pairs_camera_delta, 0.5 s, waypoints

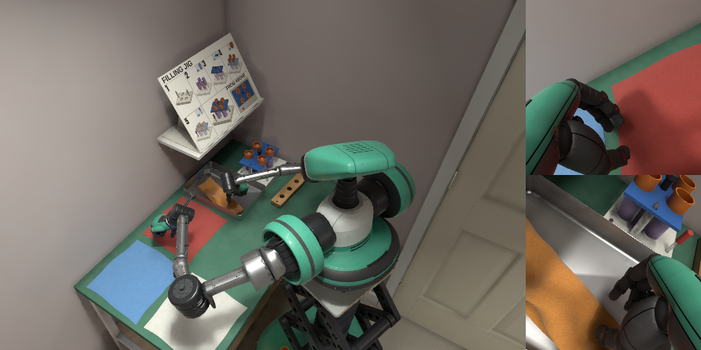R -131 94 1657, -19 68 71, 47 -57 67, 20, tips 15 23 124, 15 71 125, 6 43 74, -10 40 66, -21 39 59. L -369 227 1494, -1 69 73, 94 25 -22, 24, tips 15 -28 124, 24 -66 126, 6 -66 125, -10 -40 66, -21 -39 59. Base. Camera 1273, 1 -71 -70

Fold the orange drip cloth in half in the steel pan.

R: position x=+1 y=+19 z=+17 rotation rx=-3.2 ry=-0.5 rz=+1.7 grip=+1 thumb thumb_x=+0 thumb_y=+0 thumb_z=+0 index index_x=+0 index_y=+0 index_z=+0 middle middle_x=-1 middle_y=+0 middle_z=+0 ring ring_x=+0 ring_y=+0 ring_z=+0 little little_x=+0 little_y=+0 little_z=+0 | L: position x=+0 y=+0 z=+0 grip=-1 thumb thumb_x=+0 thumb_y=+0 thumb_z=+0 index index_x=+0 index_y=-1 index_z=+0 middle middle_x=+0 middle_y=+0 middle_z=+0 ring ring_x=+0 ring_y=+0 ring_z=+0 little little_x=+0 little_y=+0 little_z=+0 | base forward=+0 left=+0 turn_left=+0.0
